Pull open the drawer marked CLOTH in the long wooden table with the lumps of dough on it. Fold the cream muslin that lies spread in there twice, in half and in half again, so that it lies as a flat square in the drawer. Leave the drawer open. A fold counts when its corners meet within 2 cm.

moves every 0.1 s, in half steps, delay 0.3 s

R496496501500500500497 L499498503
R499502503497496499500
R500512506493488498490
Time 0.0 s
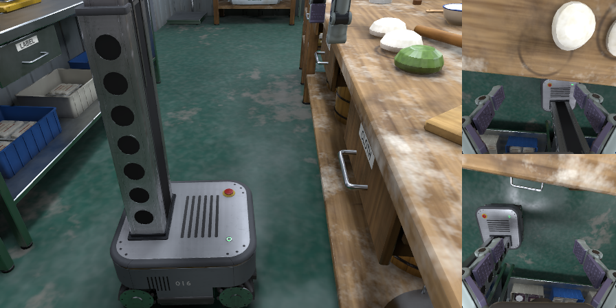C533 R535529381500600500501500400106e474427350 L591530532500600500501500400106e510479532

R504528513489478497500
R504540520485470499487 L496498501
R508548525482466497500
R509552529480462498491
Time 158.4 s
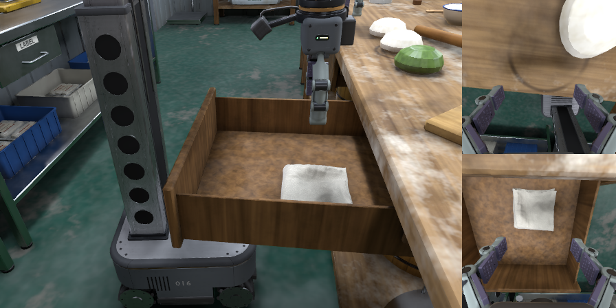C533 R534556382502600499487499401100e464464356 L591552532500600500501500400106e510500532

R496496501
hold
hold
hold
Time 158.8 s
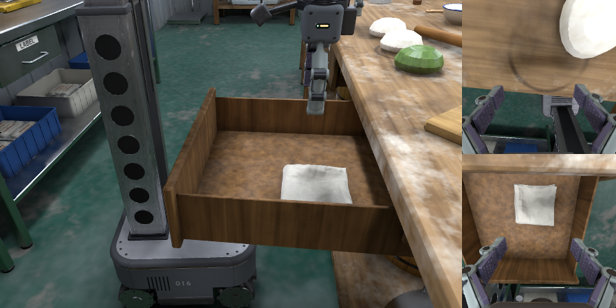C533 R533554382500600500487500401100e466461354 L591552532500600500501500400106e510500532

hold
hold
hold
hold
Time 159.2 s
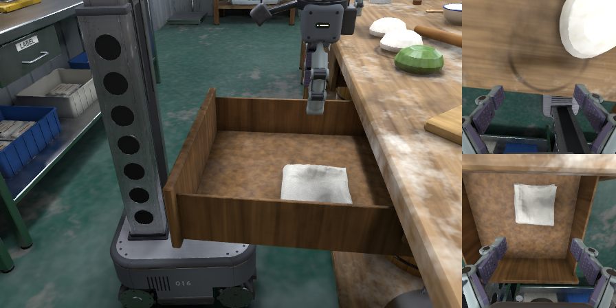C533 R533554382500600500487500401100e466461354 L591552532500600500501500400106e510500532

hold
hold
hold
hold
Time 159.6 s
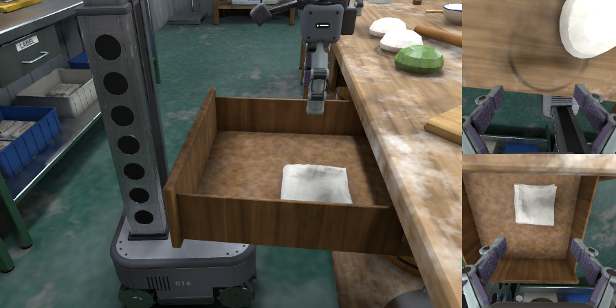C533 R533554382500600500487500401100e466461354 L591552532500600500501500400106e510500532

hold
hold
hold
hold
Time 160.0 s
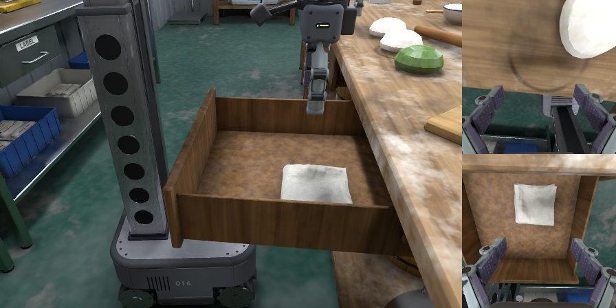C533 R533554382500600500487500401100e466461354 L591552532500600500501500400106e510500532

hold
hold
hold
hold
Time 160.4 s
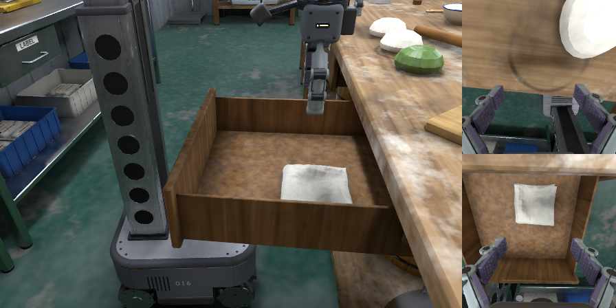C533 R533554382500600500487500401100e466461354 L591552532500600500501500400106e510500532

done
